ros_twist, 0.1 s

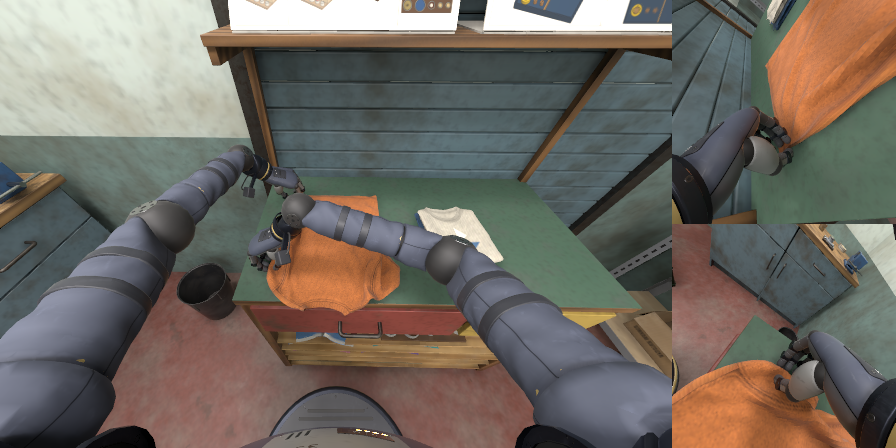R 456 173 816, 0 -3 -100, 5 100 -3, 13, tips 15 35 123, 21 63 125, 4 64 125, -12 61 121, -27 63 109. L 741 157 816, 28 -1 -96, -11 99 -4, 9, tips 16 -39 122, 20 -62 125, 4 -64 124, -12 -60 121, -28 -62 109. Base. Head 0 47. Camera 128 0 1333, 68 0 -73, 0 -100 0

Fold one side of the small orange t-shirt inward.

right_twist: {linear: {x: 0.000, y: 0.000, z: 0.000}, angular: {x: 0.00, y: 0.00, z: 0.00}}
right_gripper: {position: 0.000}
right_thumb: {thumb_x: 0.008, thumb_y: 0.065, thumb_z: -0.037}
right_index: {index_x: -0.010, index_y: -0.044, index_z: -0.016}
right_middle: {middle_x: 0.000, middle_y: -0.025, middle_z: -0.006}
right_ring: {ring_x: 0.000, ring_y: 0.000, ring_z: 0.000}
right_little: {little_x: 0.000, little_y: 0.000, little_z: 0.000}
left_twist: {linear: {x: 0.000, y: 0.000, z: 0.000}, angular: {x: 0.00, y: 0.00, z: 0.00}}
left_gripper: {position: 0.002}
left_thumb: {thumb_x: 0.000, thumb_y: 0.000, thumb_z: 0.000}
left_index: {index_x: 0.000, index_y: 0.000, index_z: 0.000}
left_middle: {middle_x: 0.000, middle_y: 0.000, middle_z: 0.000}
left_ring: {ring_x: 0.000, ring_y: 0.000, ring_z: 0.000}
left_little: {little_x: 0.000, little_y: 0.000, little_z: 0.000}
cmd_vel: {linear: {x: 0.000, y: 0.000}, angular: {z: 0.00}}
head: {pan: 0.00, tilt: 0.00}
